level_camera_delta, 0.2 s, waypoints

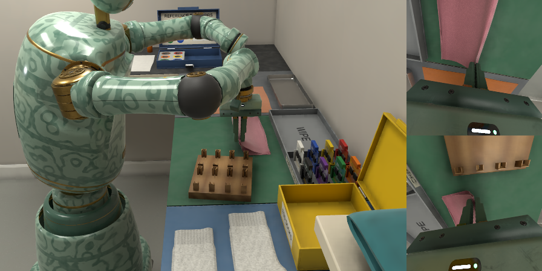R 91 544 1043, 0 100 1, -100 0 -1, 7. L 88 543 1261, 0 100 0, -100 0 0, 2. Base. Camera 595, -1 46 89, 100 2 0

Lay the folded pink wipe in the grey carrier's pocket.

R512463501500500500499 L511463500500500500498 B500500500
